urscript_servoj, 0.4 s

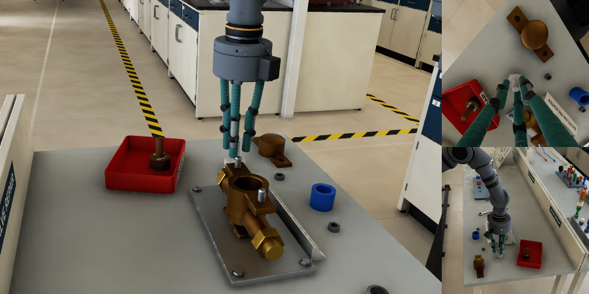R joints -9 23 48 106 -8 31 -113, 574 -66 49, 0 0 -100, -100 -1 0, 27. Torso joints 812. Camera 837 646 396, -28 -86 -42, -96 29 6
servoj([-0.1614, 0.4096, 0.8305, 1.8453, -0.1424, 0.5432, -1.9646])
rq_move(201)
set_torso([0.812])

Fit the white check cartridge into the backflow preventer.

rq_move(238)
